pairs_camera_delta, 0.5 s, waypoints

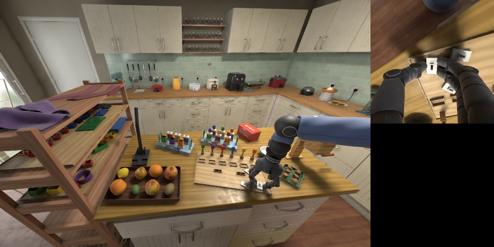R 400 322 660, -1 87 49, -87 -25 42, 22, tips 0 -24 177, 15 20 179, -15 22 179. Base. Head -5 30. Camera 640, -1 -87 -50

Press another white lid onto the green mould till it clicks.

position x=-25 y=-54 z=-13 rotation rx=+0.0 ry=-2.2 rz=-1.0 grip=-17 thumb thumb_x=+0 thumb_y=+6 thumb_z=-2 index index_x=+0 index_y=-5 index_z=-2 middle middle_x=+0 middle_y=-4 middle_z=-2 | base forward=+0 left=+0 turn_left=+0.0 | head pan=+0.1 tilt=+0.0
